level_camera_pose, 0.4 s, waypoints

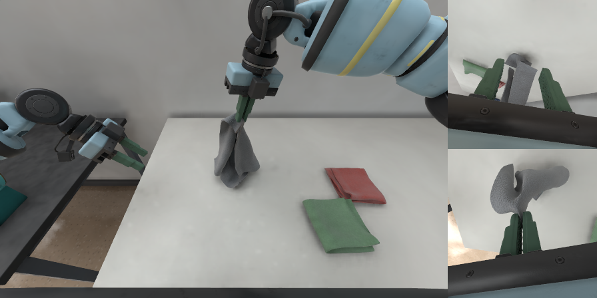R 46 228 341, -17 98 3, 96 16 24, 4. L -240 334 287, 60 80 3, -22 13 97, 50. Base. Head 0 46. Camera 1319, 0 72 70, 100 0 0
R511557335483598503596516524004 L440584322560580503478513597050 B500500500 E500500

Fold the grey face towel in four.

R515548334478598503586518549003 L445582322570572503484512598050 B500499500
